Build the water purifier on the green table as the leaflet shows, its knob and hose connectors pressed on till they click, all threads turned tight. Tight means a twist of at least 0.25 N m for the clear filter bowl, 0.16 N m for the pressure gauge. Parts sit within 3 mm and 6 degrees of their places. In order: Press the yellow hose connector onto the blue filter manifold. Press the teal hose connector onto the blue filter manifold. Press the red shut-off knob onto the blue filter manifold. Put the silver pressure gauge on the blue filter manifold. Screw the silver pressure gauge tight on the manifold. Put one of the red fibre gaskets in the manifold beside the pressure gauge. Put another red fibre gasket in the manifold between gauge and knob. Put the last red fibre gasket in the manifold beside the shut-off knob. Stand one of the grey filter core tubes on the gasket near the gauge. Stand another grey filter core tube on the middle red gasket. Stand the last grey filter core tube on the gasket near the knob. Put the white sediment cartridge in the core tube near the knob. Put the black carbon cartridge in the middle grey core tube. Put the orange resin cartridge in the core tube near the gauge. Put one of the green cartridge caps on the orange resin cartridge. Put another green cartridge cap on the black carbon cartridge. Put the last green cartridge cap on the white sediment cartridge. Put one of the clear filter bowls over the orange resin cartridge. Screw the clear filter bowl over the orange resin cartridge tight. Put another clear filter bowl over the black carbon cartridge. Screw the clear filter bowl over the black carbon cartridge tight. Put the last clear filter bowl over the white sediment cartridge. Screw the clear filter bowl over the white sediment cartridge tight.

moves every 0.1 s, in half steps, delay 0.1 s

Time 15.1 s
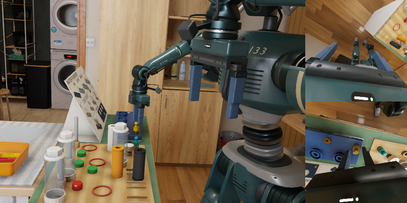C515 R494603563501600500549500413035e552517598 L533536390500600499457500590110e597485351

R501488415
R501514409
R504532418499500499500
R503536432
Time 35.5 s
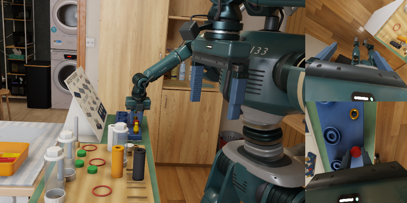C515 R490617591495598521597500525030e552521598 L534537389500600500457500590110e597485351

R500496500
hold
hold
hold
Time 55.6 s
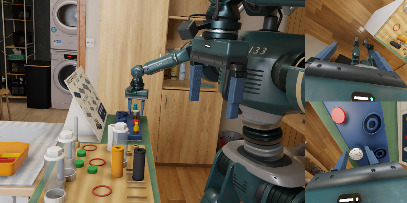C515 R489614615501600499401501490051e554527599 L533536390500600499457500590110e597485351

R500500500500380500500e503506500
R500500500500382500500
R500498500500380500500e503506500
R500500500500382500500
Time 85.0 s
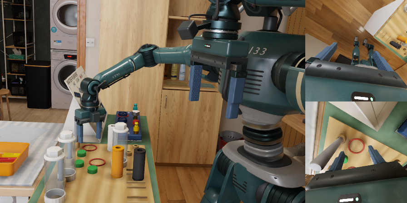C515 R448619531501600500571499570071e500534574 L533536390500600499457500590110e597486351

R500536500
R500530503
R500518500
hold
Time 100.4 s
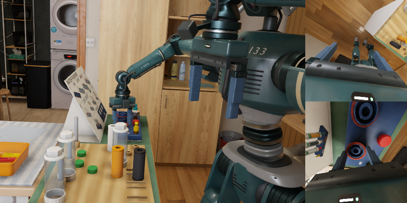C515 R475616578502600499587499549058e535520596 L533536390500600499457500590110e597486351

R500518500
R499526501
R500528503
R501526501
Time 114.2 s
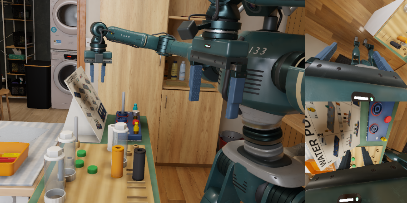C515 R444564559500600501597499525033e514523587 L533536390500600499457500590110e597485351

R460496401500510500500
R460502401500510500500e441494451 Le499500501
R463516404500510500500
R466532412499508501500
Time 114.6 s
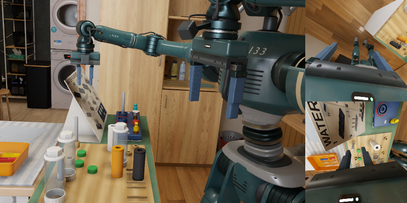C515 R437565540501600501598499519033e501523576 L533536390500600499457501590110e597485351

R477566442
R487590471500502500500
R496594493
R500582497
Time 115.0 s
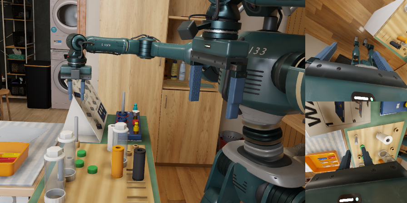C515 R434582532501600501599499517033e497527571 L533536390500600499457500590110e597485351

R501558501
R500538500
R500520500
hold
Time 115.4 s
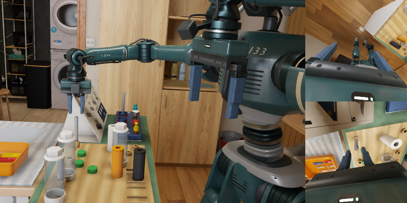C515 R434591532501600501599499517033e497529571 L533536390500600499457500590110e597485351

hold
hold
R501508501
R501520501
R501532501
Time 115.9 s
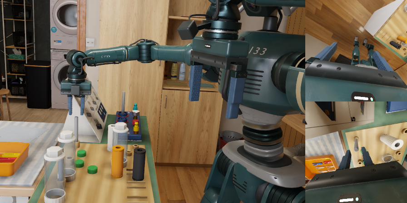C515 R434594532501600501599499517033e497530571 L533536390500600499457500590110e597485351

R500540500
R499544499
R500542500
R500532500
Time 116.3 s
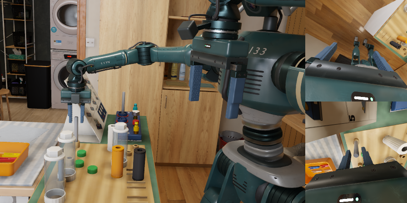C515 R434602532501600501599499517033e496532570 L533536390500600499457500590110e597485351

R500522500
R500510500
hold
hold
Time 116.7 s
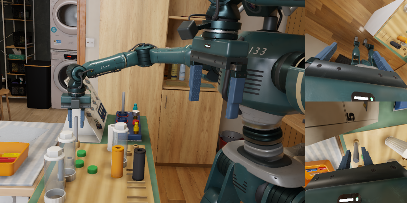C515 R434605532501600501599499517033e496533570 L533536390500600499457500590110e597485351

R500500500500500500476
hold
hold
hold
hold
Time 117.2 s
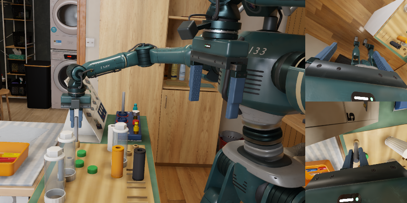C515 R434605532501600501599499517014e496533570 L533536390500600499457500590110e597485351

hold
R500500500500500500494
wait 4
R500488500
R500474500
R500460500
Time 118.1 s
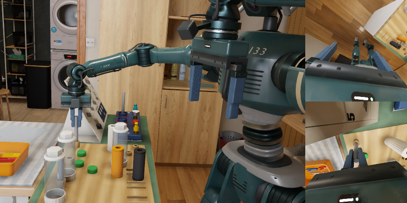C515 R434602532501600501599499517014e496533570 L533536390500600499457500590110e597485351

R500448500
R500428500
R500412500
R500398500e501470504
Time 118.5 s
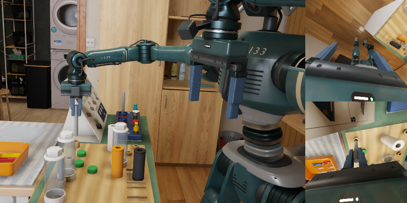C515 R434588532500600501599499517014e497529571 L533536390500600499457500590110e597485351

R500392500e497466500
R500390500
R503392503
R510400520
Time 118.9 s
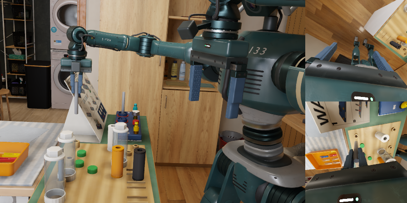C515 R434562533500600501599499517014e496522571 L533536390500600499457500590110e597485351

R522412542
R537450567
R547488584
R551516594
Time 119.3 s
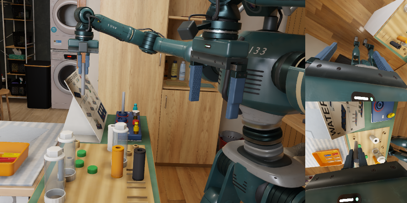C515 R443553548500600501599500517014e504521578 L533536390500600499457500590110e597485351

R550534593
R549546588
R547550584
R547554584
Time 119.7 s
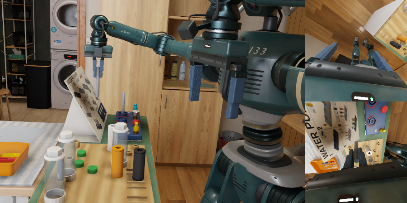C515 R452561564501600501599499517014e520523590 L533536390500600499457500590110e597485351

R547554584
R546554586e570506529
R546552583e565508524
R547552584e561504520
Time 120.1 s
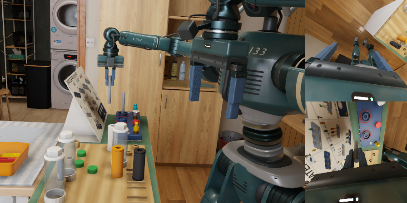C515 R463574584501600500599499517014e535524596 L533536390500600500457500590110e597486351

R546550583e556500514
R542548575e546500512
R535542565e536502507
R525528548e524500505
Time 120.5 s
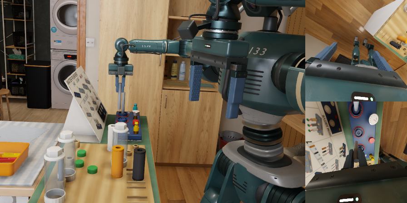C515 R471583598501600500599499517014e545524598 L533536390500600499457500590110e597485351

R518518532e514500503
R508508514e507500502
Re503502500
hold
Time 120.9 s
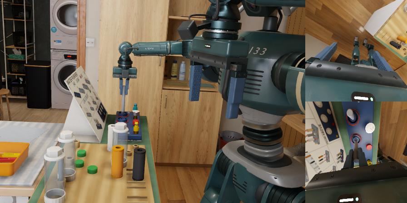C515 R473586602501600500599499517014e547524598 L533537390500600499457500590110e597486351

hold
R500500500
hold
R500508500
R500518500
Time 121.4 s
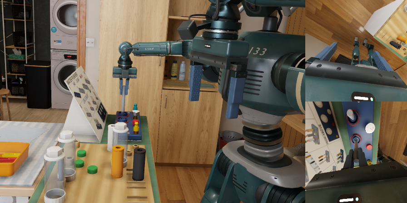C515 R473587602501600500599499517014e547524598 L533536390500600499457500590110e597486351

R499530499
R499538499
R500538500
R500528500
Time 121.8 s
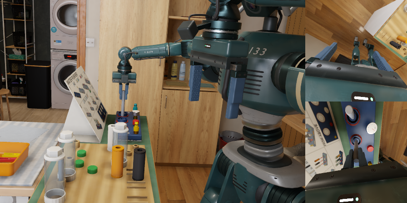C515 R473594602501600500599499517014e546524598 L533536390500600499457500590110e597486351

R500520500
R501518499
R500516500
R500516500
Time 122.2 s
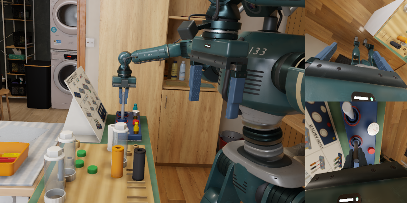C515 R473598602501600500599499517014e545524598 L533536390500600499457500590110e597486351

R500512500
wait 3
R500500500
hold
hold
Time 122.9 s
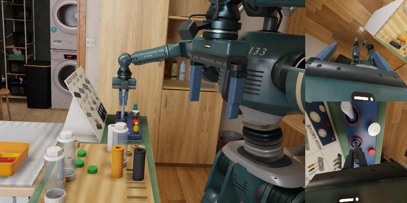C515 R473599602501600500599499517014e545524598 L533536390500600499457500590110e597486351

hold
hold
R500500500500500500512
hold
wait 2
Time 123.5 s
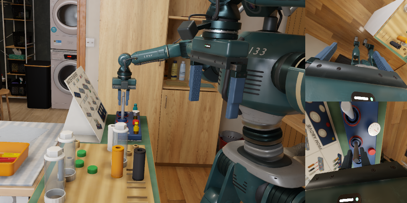C515 R473599602501600500599499517026e545524598 L533536390500600499457500590110e597486351

R500494500
R500482500
R501464499
R500444497
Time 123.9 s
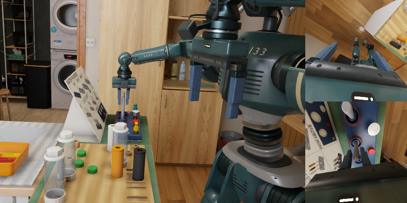C515 R473596602501600500599499517026e546524598 L533536390500600499457500590110e597486351

R495432483
R489432456
R485448430e486506499
R480474410
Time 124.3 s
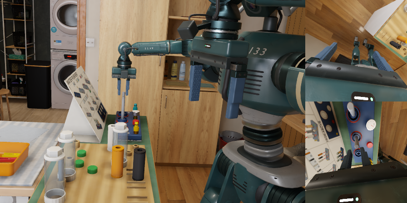C515 R472582596501600501599499517026e546523598 L533536390500600499457500590110e597486351

R479492400
R478500396
R478500396
R478500399
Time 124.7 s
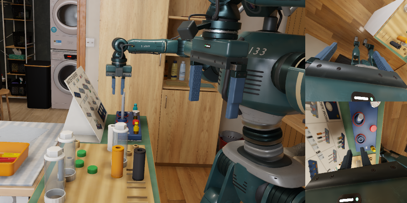C515 R467580574501600501599499517026e537523596 L533536390500600499457500590110e597486351

R478500399499500501503
R478500399
R479500397
R479500397499500499500
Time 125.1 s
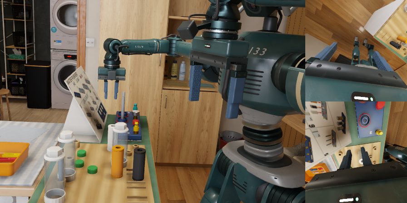C515 R463580553500600501599500517029e524524592 L533536390500600499457500590110e597486351

R476500397
R476500397
R478502399500500500503
R478500399e432498446 Le500500500
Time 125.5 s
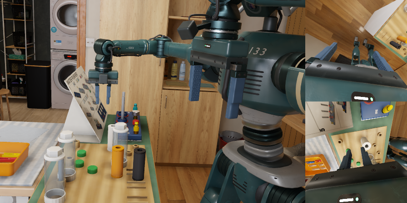C515 R458580531501600501599499517029e508525582 L533536390500600499457501590110e597486351

R478500399
R478498399499500501500
R479500397
R478500399
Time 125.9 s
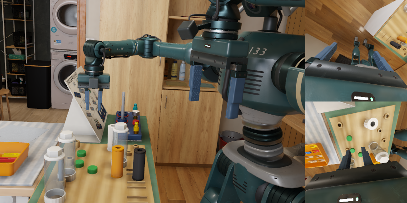C515 R453580509501600501599499517032e494525568 L533536390500600499457500590110e597486351

R478500399
R478500399
R479500397
R479502397
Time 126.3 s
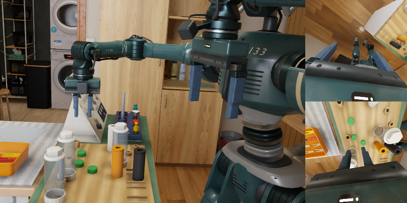C515 R447580485501600501599499517032e484526549 L533536390500600499457501590110e597486351

R478506399
R476514400
R480524410
R485536427
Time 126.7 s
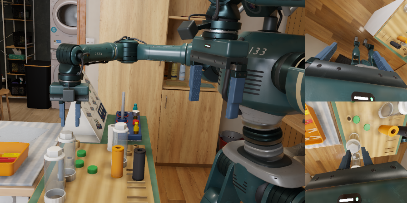C515 R443583464501600501599499517032e479528529 L533536390500600499457501590110e597486351

R489540450
R494538473
R496524490
R499512499
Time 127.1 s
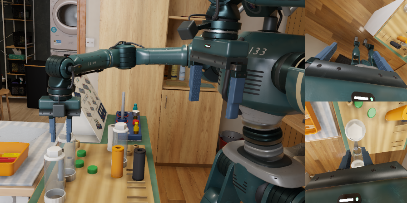C515 R441590456501600501599499517032e479531521 L533536390500600499457500590110e597486351

hold
hold
hold
R500508500
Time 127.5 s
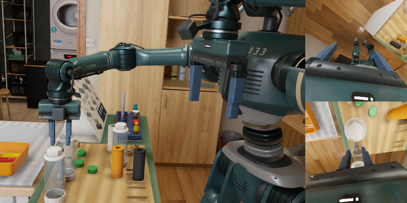C515 R441591456500600500599499517032e479531521 L533536390500600499457500590110e597486351

R500518500
R501532501
R501540501
R500544500
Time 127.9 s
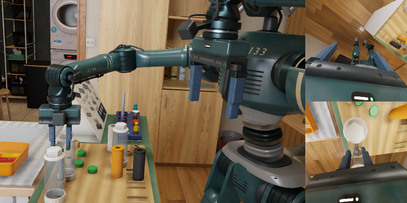C515 R441598457500600500599499517032e479534520 L533536390500600499457500590110e597486351

R499542499
R501534499
R501522501
R499510501
